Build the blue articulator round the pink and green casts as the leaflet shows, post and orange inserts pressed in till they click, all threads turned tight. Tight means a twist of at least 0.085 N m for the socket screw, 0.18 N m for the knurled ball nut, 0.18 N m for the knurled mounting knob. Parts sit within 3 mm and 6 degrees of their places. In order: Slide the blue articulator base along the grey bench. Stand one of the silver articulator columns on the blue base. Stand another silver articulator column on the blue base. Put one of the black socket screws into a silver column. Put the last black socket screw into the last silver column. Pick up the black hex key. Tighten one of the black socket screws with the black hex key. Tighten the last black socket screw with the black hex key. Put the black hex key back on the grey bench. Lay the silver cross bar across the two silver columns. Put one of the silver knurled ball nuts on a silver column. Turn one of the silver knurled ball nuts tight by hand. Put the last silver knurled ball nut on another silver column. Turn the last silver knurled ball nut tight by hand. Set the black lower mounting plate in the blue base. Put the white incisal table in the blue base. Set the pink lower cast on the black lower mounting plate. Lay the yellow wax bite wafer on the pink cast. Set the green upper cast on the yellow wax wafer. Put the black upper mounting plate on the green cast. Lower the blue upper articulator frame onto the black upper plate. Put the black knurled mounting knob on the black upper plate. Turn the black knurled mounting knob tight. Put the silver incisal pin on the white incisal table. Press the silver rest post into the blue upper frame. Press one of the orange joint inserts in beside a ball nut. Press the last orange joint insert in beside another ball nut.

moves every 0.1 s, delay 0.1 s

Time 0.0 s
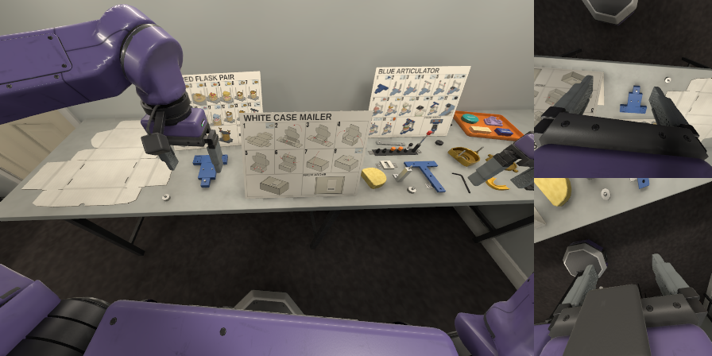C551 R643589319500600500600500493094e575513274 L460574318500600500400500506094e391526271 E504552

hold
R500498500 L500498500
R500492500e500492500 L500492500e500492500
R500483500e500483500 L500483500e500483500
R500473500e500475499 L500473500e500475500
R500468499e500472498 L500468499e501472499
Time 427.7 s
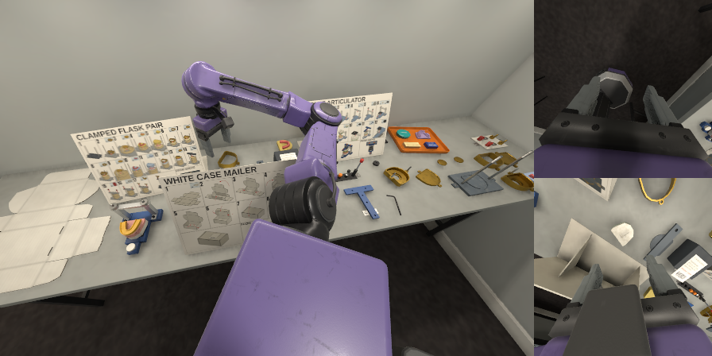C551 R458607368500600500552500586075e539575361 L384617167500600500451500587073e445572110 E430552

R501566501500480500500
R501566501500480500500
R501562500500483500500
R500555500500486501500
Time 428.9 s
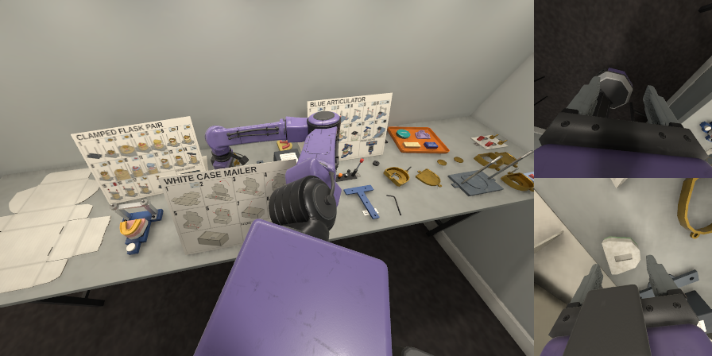C551 R458650368500600500515500599075e540579360 L384618167500600500451500587073e445572110 E430552

R499527501
R499528501
R499525501
R500519501
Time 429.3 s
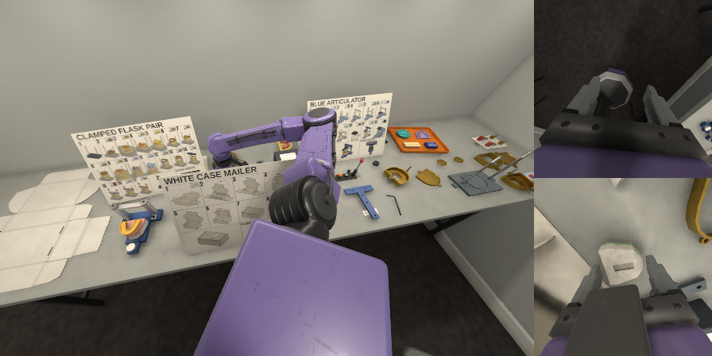C551 R458659369501600500515500599075e537577361 L384618167500600500451500587073e445572110 E430552

R500511500
hold
hold
hold
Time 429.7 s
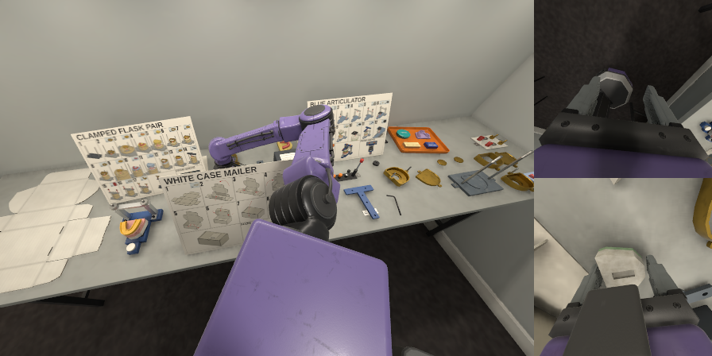C551 R458662369500600500515500599075e536576362 L384618167500600500451500587073e445572110 E430552

R500500500501499500495
hold
R500500500500500500495
hold
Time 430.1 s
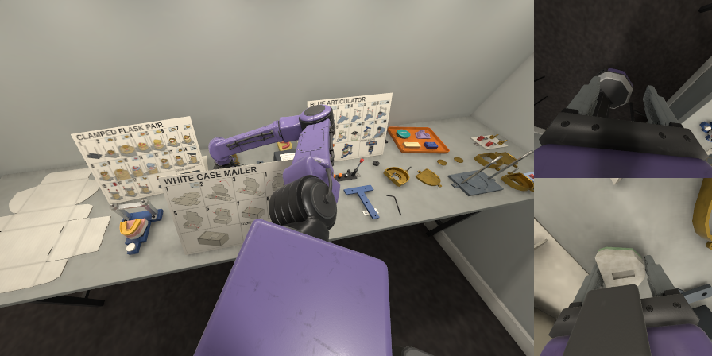C551 R458662369500600500514500599065e536576362 L384618167500600500451500587073e445572110 E430552

R500500500500500500495
hold
hold
hold
R500500500500500500495
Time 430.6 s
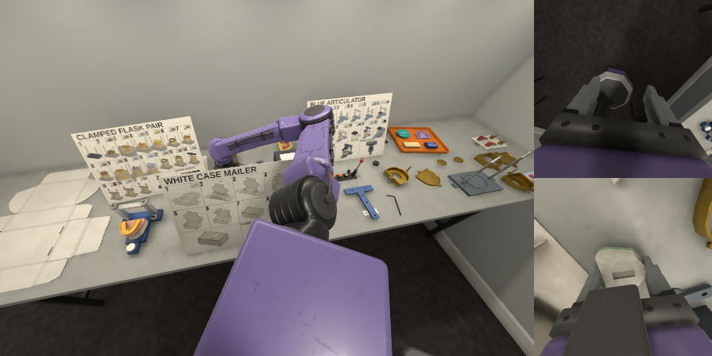C551 R458662369500600500514500599064e536576362 L384618167500600500451500587073e445572110 E430552

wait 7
E507500
E529500
E563500
E598500
E626500
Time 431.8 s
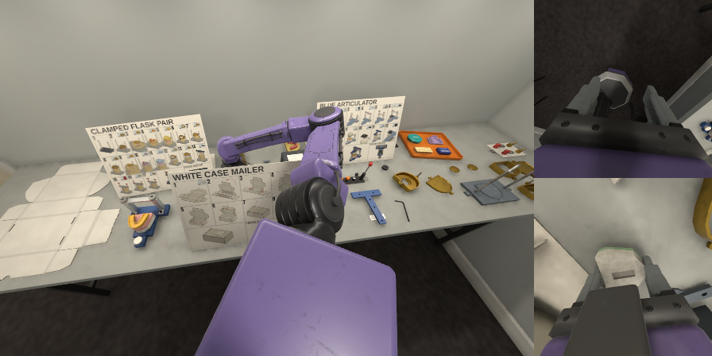C551 R477662373500600500527500596064e553576356 L376618183500600500463500593073e429572118 E438552

E641500
E640500
E624500
E593500
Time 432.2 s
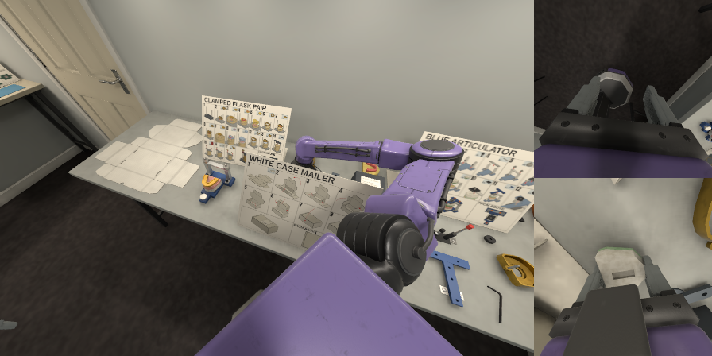C551 R554662364500600500574500568064e610576310 L369618256500600500518500598073e379572173 E469552

E556500
hold
hold
hold
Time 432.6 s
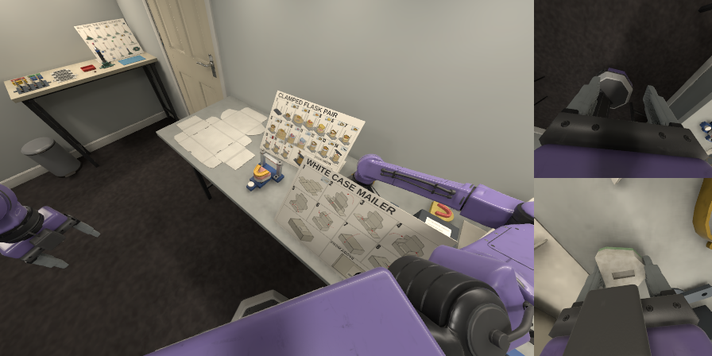C551 R585662347500600500588500547064e626576280 L379618288500600500542500591073e368572205 E484552

hold
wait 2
R499489500500499500500
R498478500500498500500
R494459500500494500500
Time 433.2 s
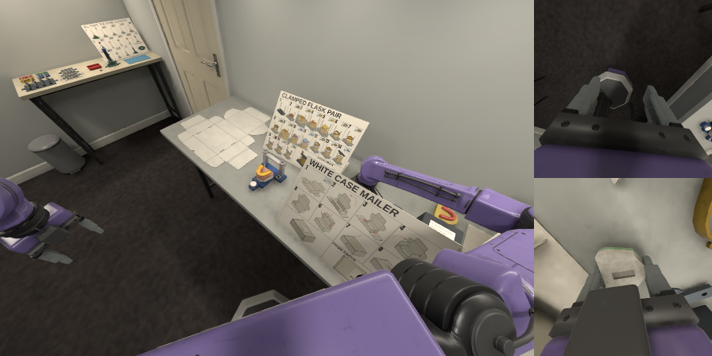C551 R586661346500600500588500547064e626577278 L380618288500600500542500591073e368572205 E484552

R491446498500490500500
R488437498500486500500
R487433498500483500500
R487432498500480500500
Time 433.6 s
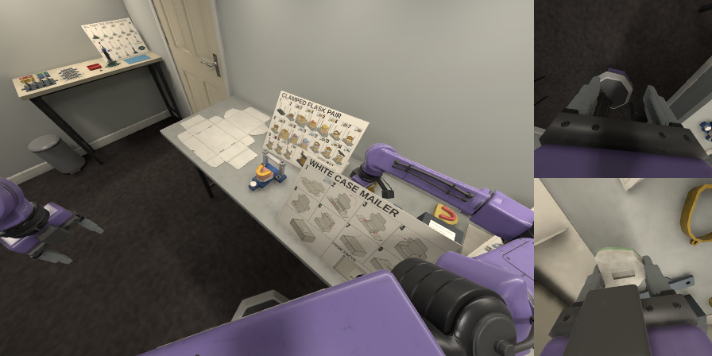C551 R583643346500600501582500557064e627579275 L380617288500600500542500591073e368572206 E484552

R487432498499479500500
R486431498500478500500
R486431498499478500500
R486431498500478500500
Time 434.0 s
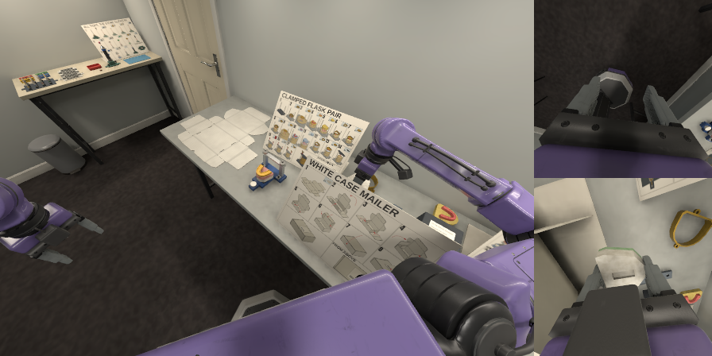C551 R579623345500600500569500573064e627577276 L380618288500600500542500591073e368572205 E484552

R486431499500479499500
R486434499500482499500
R487438498500485500500
R489449498499489500500
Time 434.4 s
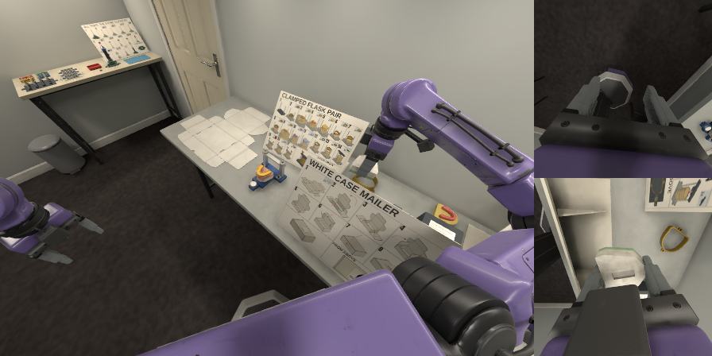C551 R575601344500600501549499587064e625569281 L380618288500600500542500591073e368572205 E484552

R492461498500492500500
R496478499
R498490500
hold
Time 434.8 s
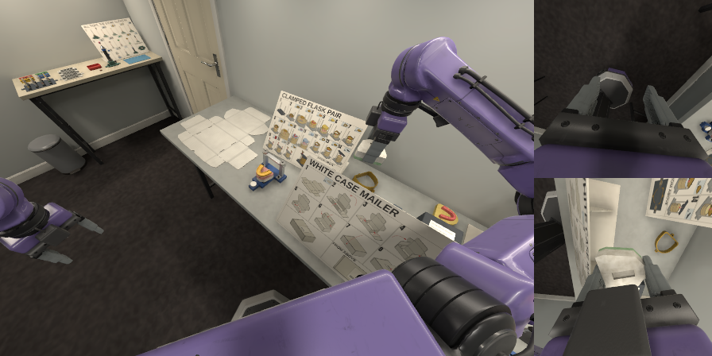C551 R572586344500600500539499592064e623562285 L380618288500600500542500591073e368572205 E484552

hold
hold
B500500501
B500500510
B501500527
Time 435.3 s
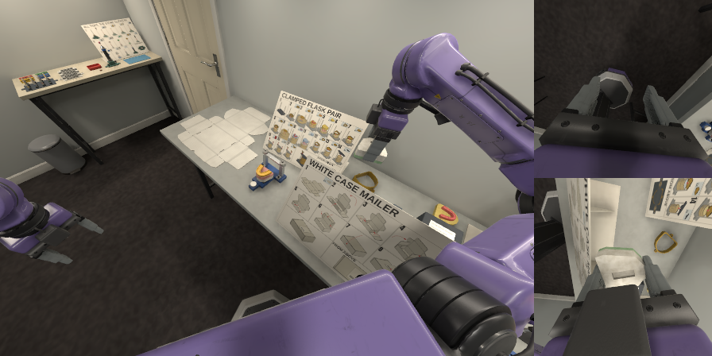C551 R572586344500600500539500592064e623562285 L380618288500600500542500591073e368572205 E484552

R499499500 L499500499 B502500547
B503500560
L497501498 B503500566
R497499500 B502500564
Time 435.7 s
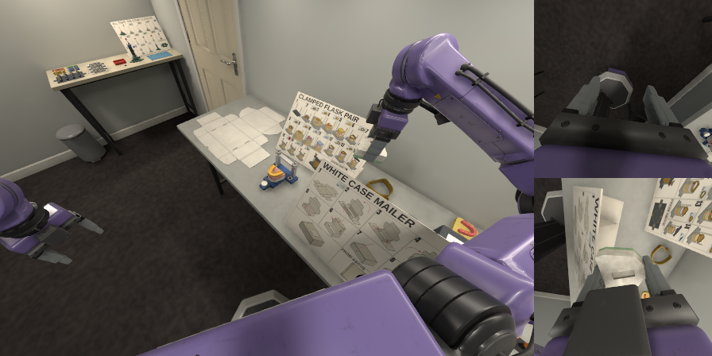C551 R571586344500600500539500592064e622562285 L379617288500600500542500591073e368572205 E484552

B502500554
R501499499 B502500537
L502499501 B502500516
R503500500
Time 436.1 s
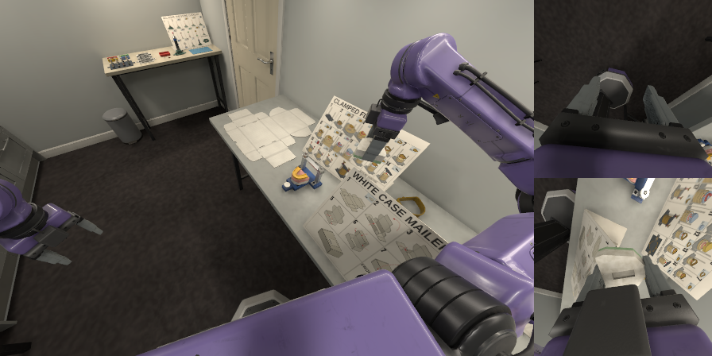C551 R571586344500600500539499592064e623561286 L380618288500600501542499591073e369572205 E484552

L502500502
hold
hold
hold
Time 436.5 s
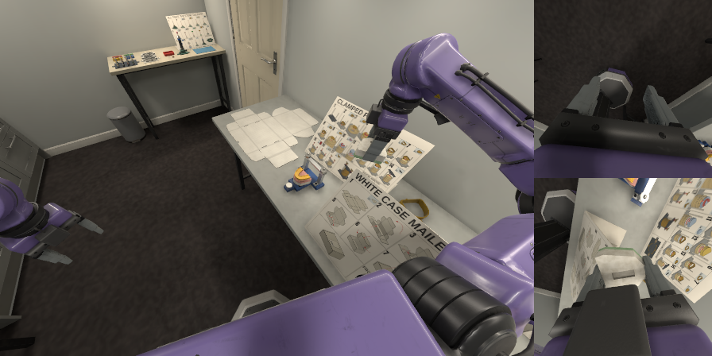C551 R572586344500600500539500592064e623562285 L380618288500600500542500591073e368572205 E484552

hold
hold
R501499500
hold
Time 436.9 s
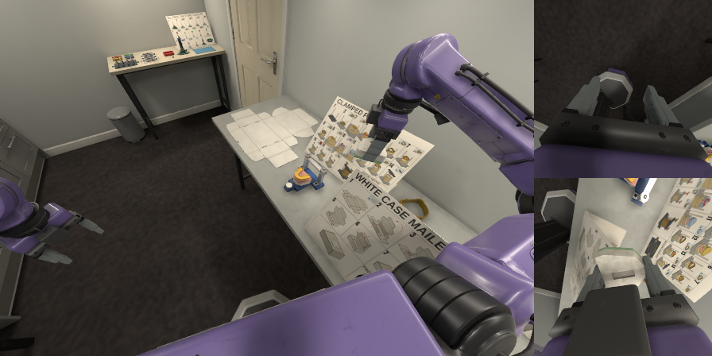C551 R572586344500600500539500592064e623562285 L380618288500600500542500591073e368572205 E484552

hold
hold
R492499506500495500500
R484500514500489500500
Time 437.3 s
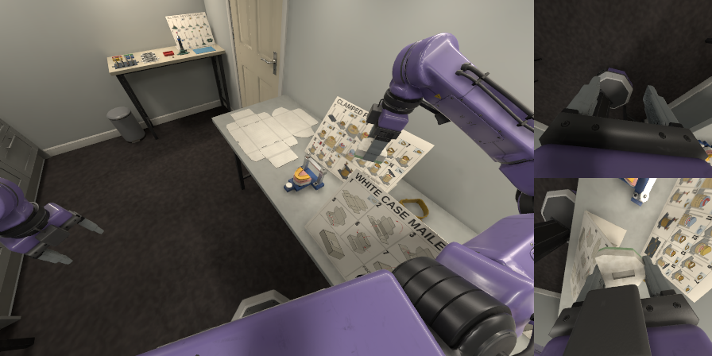C551 R571586344500600500538500592064e623561285 L380618288500600500542500591073e368572205 E484552

R473500524500478500500
R465501531500470500500
R461503534501462500500
R462505534501459500500
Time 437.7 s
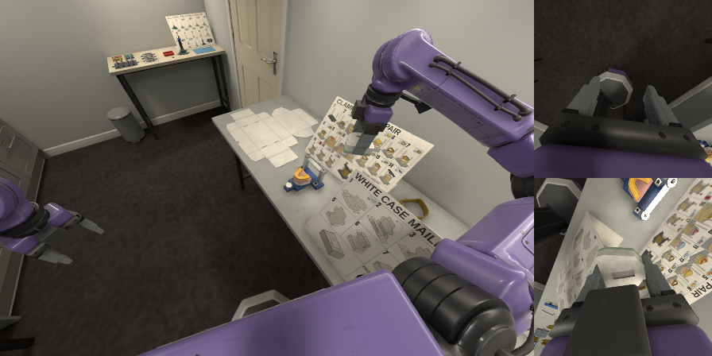C551 R561586353501600499509501600064e616553294 L380618288500600500542500591073e368572205 E484552

R465508531501458501500
R468510528501457501500e474498529
R471515526501457501500e477504526
R473518524501457500500e478509525
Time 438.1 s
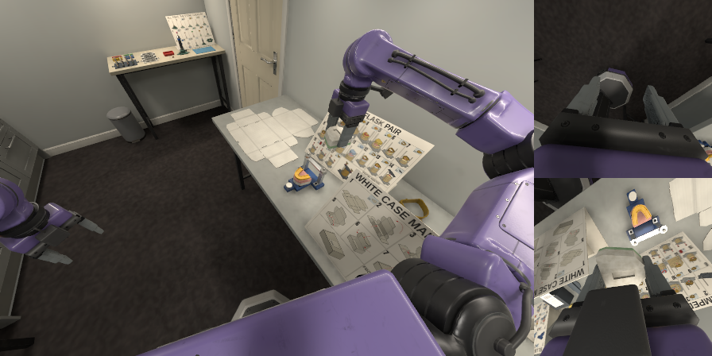C551 R550590363500600500461500592064e607551304 L380618288500600500542500591073e368572205 E484552

R476523521501457500500
R479527518500457500500
R483531515500457501500
R486534512500458501500
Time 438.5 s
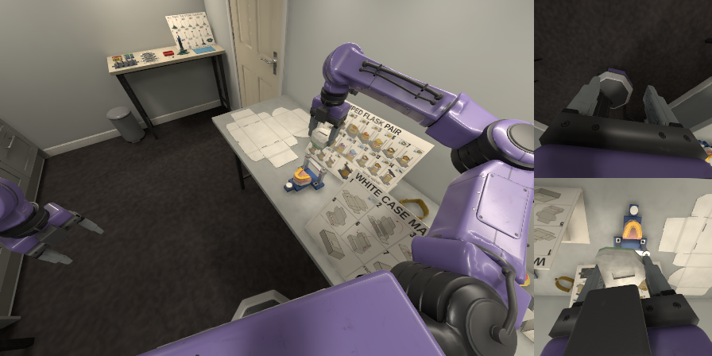C551 R543598370500600499421501562064e601555310 L380618288500600500542500591073e368572205 E484552

R490536509501458501500
R492539507501457500500
R494541505501457500500e498524506
R495543503501457500500e499527505
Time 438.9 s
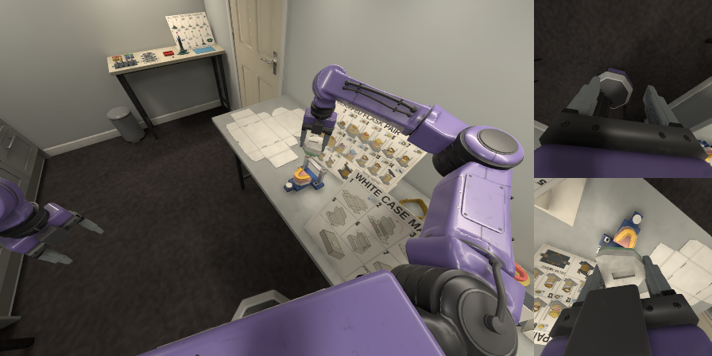C551 R540609373500600500403500523064e599559313 L380618288500600500542500591073e368572205 E484552

R497545502500457500500
R499548501500458500500
R499551501500460500500
R499552501501465500500
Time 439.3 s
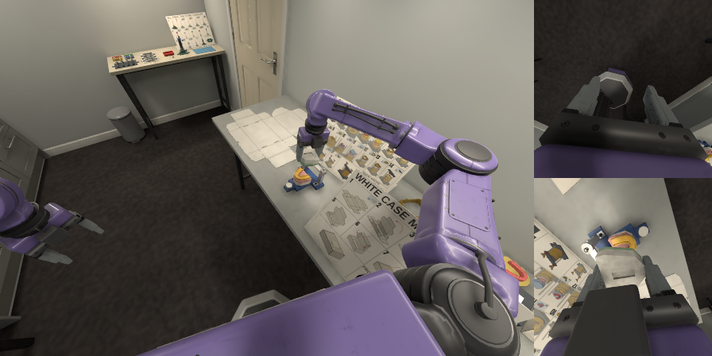C551 R538627374500600499405500469064e598570315 L380618288500600500542500591073e368572205 E484552

R500545500501474500500
R500535500501484500500
R501520500
R500509499500497500500
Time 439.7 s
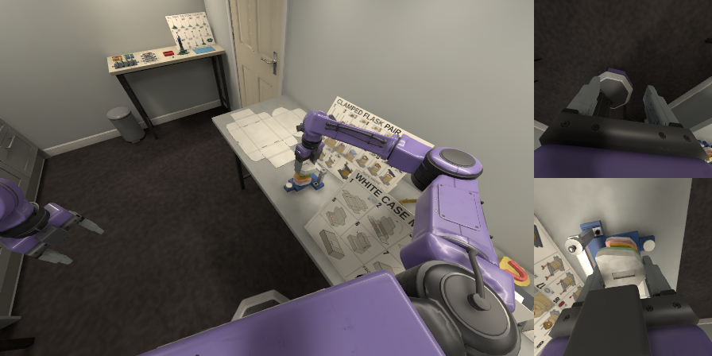C551 R538641374500600500415500447064e597575315 L380618288500600500542500591073e368572205 E484552

hold
hold
hold
R498501503
R497502505e496506502
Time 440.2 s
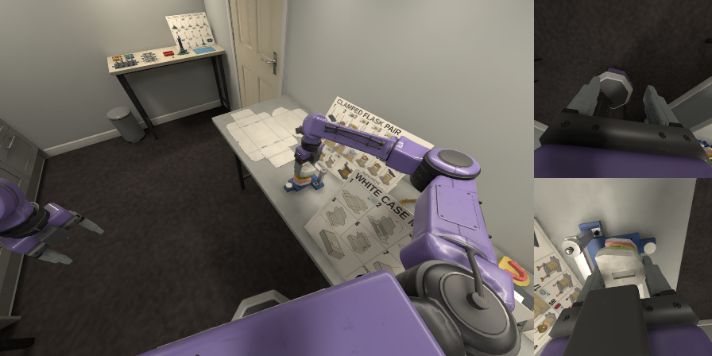C551 R538641374500600500415500447064e597575315 L380618288500600500542500591073e368572205 E484552

R497503505e495505503
R498501503
hold
hold
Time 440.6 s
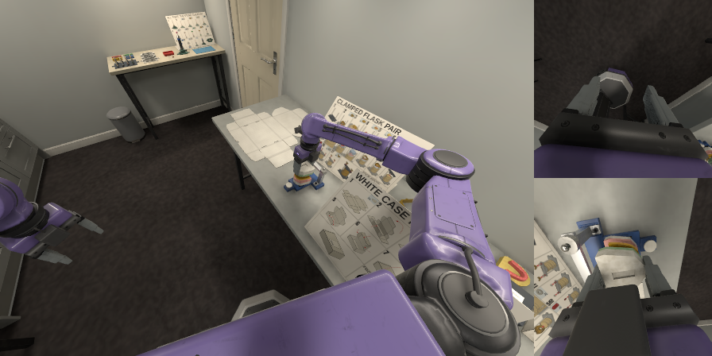C551 R537642375500600500415500447064e596576316 L380617288500600500542500591073e368572205 E484552

hold
hold
R500500500
R500502500
R500504500500499500500
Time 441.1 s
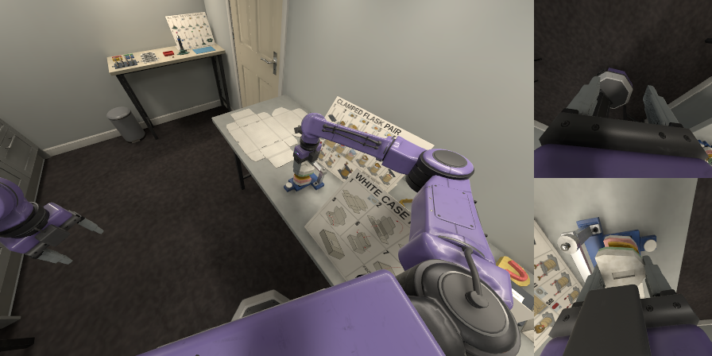C551 R537642375500600500415500447064e596576316 L380618288500600500542500591073e368572205 E484552

R500506499
R500506499
R501505499
hold
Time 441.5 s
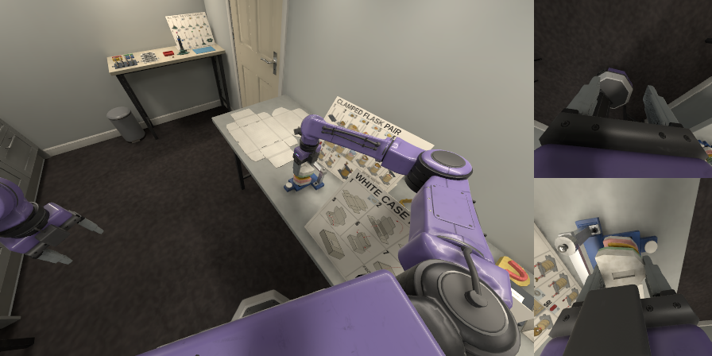C551 R537644375500600500416500446064e596577316 L380618288500600500542500591073e368572205 E484552

hold
R500501500500500500500
hold
R500499500
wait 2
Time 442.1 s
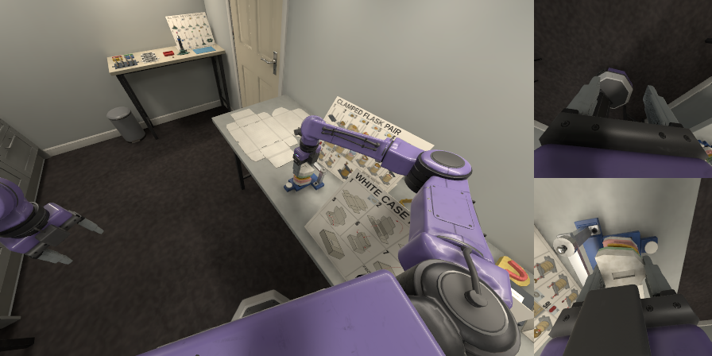C551 R537644375500600500416500446064e596577316 L380618288500600500542500591073e368572205 E484552

hold
hold
R500500500500500500510
R500500500500500500509
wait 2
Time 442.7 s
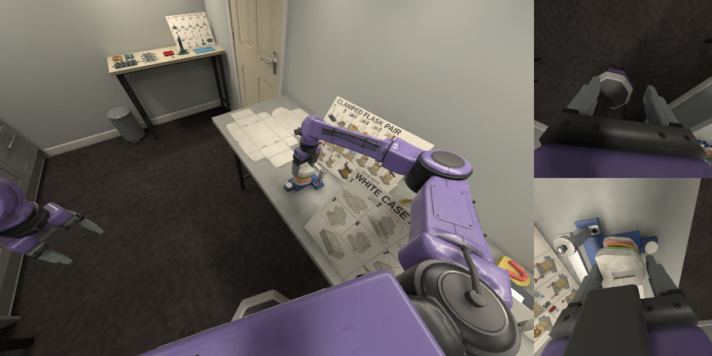C551 R537644375500600500416500446073e596577316 L380617288500600500542500591073e368572205 E484552

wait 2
R501492500 L508500503500501500500
R501484499 L517500506500503500500
R502473498500501500500 L530499512500507500500
R504467496500503500500 L540499516500510500500
